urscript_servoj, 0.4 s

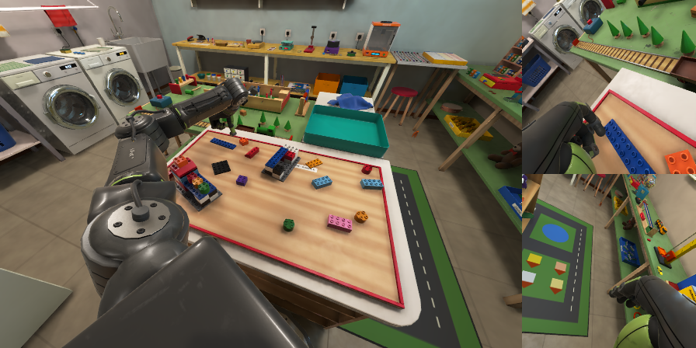R joints -9 83 53 111 88 -98 15, 356 -466 254, 0 0 -100, 100 0 0, 96, tips 15 -12 123, 21 106 124, 4 106 125, -13 107 122, -28 104 102. L joints 69 75 -61 81 46 -101 92, 438 618 82, 0 -1 -100, 6 -100 1, 34, tips 15 -13 110, 15 -81 111, 6 -44 75, -10 -40 66, -21 -39 60. Torso joints 314. Base. Head 44 45. Camera 78 57 485, 50 49 -71, 70 -71 0
servoj([-0.1512, 1.4412, 0.9213, 1.9302, 1.5285, -1.7150, 0.2588]) # right
rq_move(0) # right
set_thumb([0.015, -0.012, 0.123]) # right
set_index([0.021, 0.106, 0.124]) # right
set_middle([0.004, 0.106, 0.125]) # right
set_ring([-0.013, 0.107, 0.122]) # right
set_little([-0.028, 0.104, 0.102]) # right
servoj([1.2025, 1.3028, -1.0729, 1.4224, 0.8111, -1.7579, 1.6142]) # left
rq_move(165) # left
set_thumb([0.015, -0.013, 0.110]) # left
set_index([0.015, -0.081, 0.111]) # left
set_middle([0.006, -0.044, 0.075]) # left
set_ring([-0.010, -0.040, 0.066]) # left
set_little([-0.021, -0.039, 0.060]) # left
set_torso([0.314])
set_base([0.000, 0.000, 0.0000])
set_head([0.7764, 0.7875])

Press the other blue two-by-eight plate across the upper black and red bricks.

servoj([1.1723, 1.2432, -1.0758, 1.2358, 0.7694, -1.7636, 1.7127]) # left
set_ring([-0.010, -0.040, 0.067]) # left
set_base([0.000, 0.000, 0.0003])
